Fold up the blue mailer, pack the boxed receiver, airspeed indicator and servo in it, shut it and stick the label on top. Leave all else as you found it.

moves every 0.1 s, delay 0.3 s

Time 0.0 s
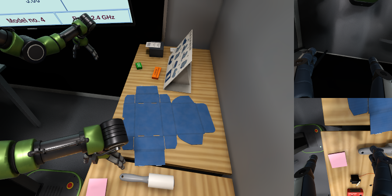C547 R458662314500600500600500492126t500425646i512574647m488574647e398582280 L398654487500600500400500508126t500575645i512426647m488426647e370596412

R498499499 L499499499
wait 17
R499498497500502500500t500501500i500499500m500499500 L499500497t500499500i500501500m500501500
R502498490501514499500t500509500i500491500m500491500 L502510490501497498500t500491500i500509500m500509500
R505496481502529499500t500512500i500488500m500488500 L506521480502495496500t500488500i500512500m500512500
R501494471504540498500t500511500i500489500m500489500 L510533468503491494500t500489500i500511500m500511500
R493491461505544499500t500510499i500490499m500490499 L512539458503489492500t500489500i500511500m500511500
R480487453506545499500t500511500i500489500m500489500 L514541451503486491500t500489500i500511500m500511500
R470485446506545500500t500511500i500489500m500489500 L514541447503485491500t500489500i500511500m500511500
R462485442505543500500t500512500i500488500m500488500 L514539444503484491500t500489500i500511500m500511500
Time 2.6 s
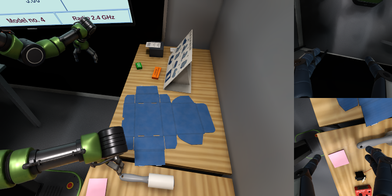C547 R459661310501600501595499468109t500436646i512562647m488562647e395587275 L400660482503600501400503503109t500564646i512437647m488437647e369599408

R458486439505541501500t500511497i500489496m500489496 L515536441502483492500t500489498i500511497m500511497
R457490438504538502500t500511493i500489492m500489492 L516532439501482492500t500489493i500511492m500511492
R458493436504535503500t500512486i500487485m500487485 L516528437500482492500t500488488i500512487m500512487
R459497435503533504500t500512486i500488487m500488487 L516525435499482493500t500488486i500512487m500512487
R460499435502531505500t500509492i500493494m500493494 L515521434499481493500t500489490i500510491m500510491
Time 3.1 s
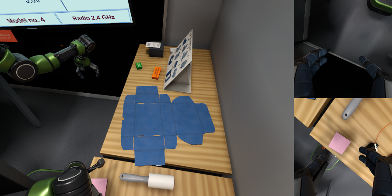C547 R447655286505600507554503416071t500455644i512543645m488543645e365609256 L407678459515599508403516480073t500546645i512456645m488456645e362609389

R460501436502528505500t500506498 L515517433498481494500t500495498i500503499m500503499
R462501438501526505500t500501499i500499499m500499499 L514514432498480495500t500500498i500500499m500500499
R465501443501523505500t500502499i500499499m500499499 L514510432497480496500t500498499i500502499m500502499
R470501451500520504500t500513493i500490495m500490495 L514506431497480497500t500498498i500502498m500502498
R479501467500513503500t500502499i500498499m500498499 L514502431496481498500
